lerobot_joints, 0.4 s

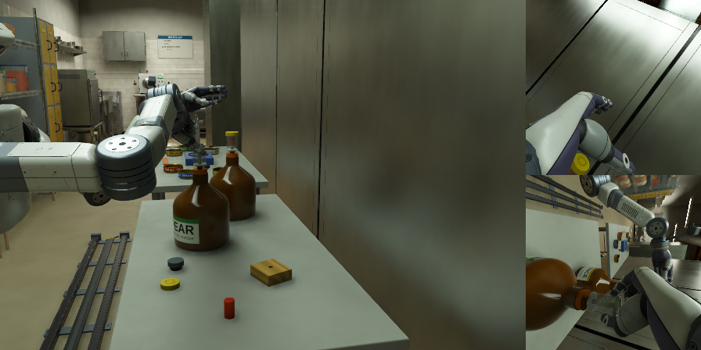R joints 89 18 -71 97 78 -53 -44, 561 128 281, 67 25 -69, -34 94 1, 20, tips 16 22 124, 16 69 125, 7 45 62, -10 43 56, -22 42 51. L joints 35 37 7 112 27 -45 85, 643 367 420, 83 -56 0, -52 -77 -36, 96, tips 15 12 123, 21 -106 124, 4 -106 125, -13 -107 122, -28 -104 102. Torso joints 563. Camera 462 -1131 479, 22 95 -21, 97 -22 0
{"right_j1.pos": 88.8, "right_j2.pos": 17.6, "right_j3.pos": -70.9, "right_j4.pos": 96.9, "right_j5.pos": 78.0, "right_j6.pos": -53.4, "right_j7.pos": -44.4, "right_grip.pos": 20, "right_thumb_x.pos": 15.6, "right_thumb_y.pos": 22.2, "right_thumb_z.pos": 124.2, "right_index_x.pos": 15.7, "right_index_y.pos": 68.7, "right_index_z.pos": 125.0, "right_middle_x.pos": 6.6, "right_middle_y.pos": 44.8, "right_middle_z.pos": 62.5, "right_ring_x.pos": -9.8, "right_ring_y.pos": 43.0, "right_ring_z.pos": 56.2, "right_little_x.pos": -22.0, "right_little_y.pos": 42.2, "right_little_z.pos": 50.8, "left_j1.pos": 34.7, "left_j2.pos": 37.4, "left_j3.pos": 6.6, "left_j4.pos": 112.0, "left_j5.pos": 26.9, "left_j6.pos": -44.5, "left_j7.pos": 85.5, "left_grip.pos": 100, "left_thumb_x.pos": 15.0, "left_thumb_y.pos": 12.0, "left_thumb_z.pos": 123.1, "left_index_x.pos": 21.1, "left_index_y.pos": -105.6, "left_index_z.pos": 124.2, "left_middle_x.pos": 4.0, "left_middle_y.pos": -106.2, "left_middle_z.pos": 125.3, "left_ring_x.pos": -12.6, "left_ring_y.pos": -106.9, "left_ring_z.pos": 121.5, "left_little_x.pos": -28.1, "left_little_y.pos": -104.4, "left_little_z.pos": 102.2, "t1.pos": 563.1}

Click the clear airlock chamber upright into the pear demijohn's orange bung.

{"right_j1.pos": 87.8, "right_j2.pos": 17.9, "right_j3.pos": -71.4, "right_j4.pos": 97.4, "right_j5.pos": 77.1, "right_j6.pos": -52.8, "right_j7.pos": -44.3, "right_grip.pos": 5, "right_thumb_x.pos": 17.1, "right_thumb_y.pos": 37.7, "right_thumb_z.pos": 120.4, "right_index_x.pos": 17.5, "right_index_y.pos": 54.1, "right_index_z.pos": 121.0, "right_middle_x.pos": 6.6, "right_middle_y.pos": 44.4, "right_middle_z.pos": 62.7, "right_ring_x.pos": -9.9, "right_ring_y.pos": 42.8, "right_ring_z.pos": 56.1, "right_little_x.pos": -21.7, "right_little_y.pos": 42.2, "right_little_z.pos": 50.9, "left_j1.pos": 34.7, "left_j2.pos": 37.3, "left_j3.pos": 6.5, "left_j4.pos": 111.9, "left_j5.pos": 26.9, "left_j6.pos": -44.5, "left_j7.pos": 85.4, "left_grip.pos": 100, "left_thumb_x.pos": 15.0, "left_thumb_y.pos": 12.0, "left_thumb_z.pos": 123.1, "left_index_x.pos": 21.1, "left_index_y.pos": -105.6, "left_index_z.pos": 124.2, "left_middle_x.pos": 4.0, "left_middle_y.pos": -106.2, "left_middle_z.pos": 125.3, "left_ring_x.pos": -12.6, "left_ring_y.pos": -106.9, "left_ring_z.pos": 121.5, "left_little_x.pos": -28.1, "left_little_y.pos": -104.4, "left_little_z.pos": 102.2, "t1.pos": 563.0}
